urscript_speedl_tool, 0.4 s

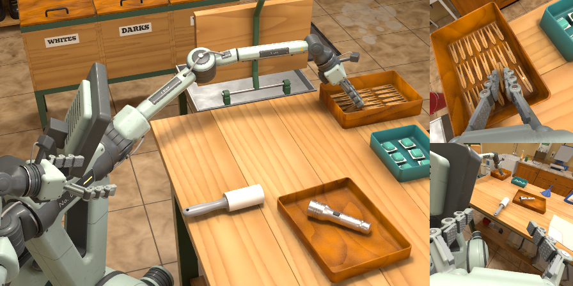R -286 908 1174, 68 42 61, 65 5 -76, 116. L 406 1148 1835, 59 80 1, 1 0 -100, 12. Camera 1205, -2 58 82, 100 4 0

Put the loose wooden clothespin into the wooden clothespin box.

speedl(in_tool([0.000, 0.000, 0.000, 0.00, 0.00, 0.00]), a=5) # right
rq_move(0) # right
speedl(in_tool([-0.002, 0.000, 0.003, 0.00, 0.00, 0.00]), a=5) # left
rq_move(192) # left
